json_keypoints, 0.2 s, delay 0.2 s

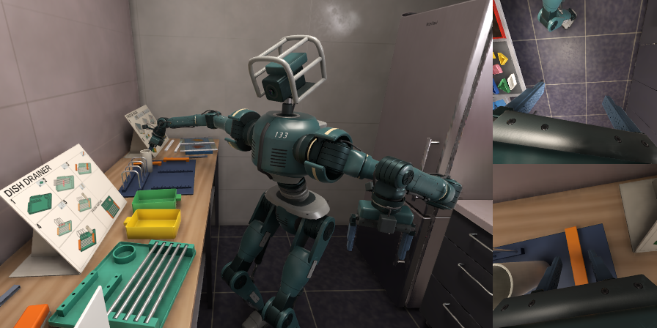R 238 -836 80, 42 -28 -87, -54 -84 1, 50. L 197 460 172, 0 0 -100, -57 82 0, 110. Base. Camera 822 661 604, -63 -69 -35, -75 66 3
{"right": {"points": [188.0, -803.1, 184.3, 256.9, -807.0, 80.1, 218.9, -865.9, 80.7]}, "left": {"points": [196.8, 460.3, 292.0, 159.7, 513.1, 171.8, 233.8, 406.3, 172.2]}, "base": [0.0, 0.0, 0.000]}

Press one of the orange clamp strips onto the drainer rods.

{"right": {"points": [189.6, -804.7, 150.9, 259.4, -807.7, 47.2, 221.4, -866.6, 47.1]}, "base": [0.2, 0.2, 0.000]}
